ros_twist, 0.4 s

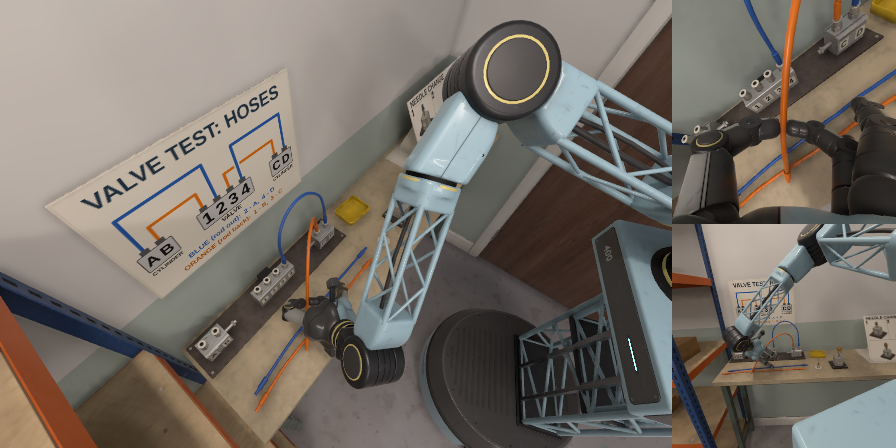R 771 164 108, 64 -43 -63, -75 -54 -39, 4, tips 0 -16 158, 30 95 176, 0 11 160, -30 96 176. Camera 624 401 831, 16 -55 -82, -96 -30 1

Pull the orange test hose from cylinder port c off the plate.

twist: {linear: {x: -0.007, y: 0.000, z: -0.044}, angular: {x: 0.00, y: 0.00, z: 0.04}}
gripper: {position: 0.000}
thumb: {thumb_x: 0.000, thumb_y: 0.000, thumb_z: 0.000}
index: {index_x: 0.000, index_y: 0.000, index_z: 0.000}
middle: {middle_x: 0.000, middle_y: 0.000, middle_z: 0.000}
ring: {ring_x: 0.000, ring_y: 0.000, ring_z: 0.000}
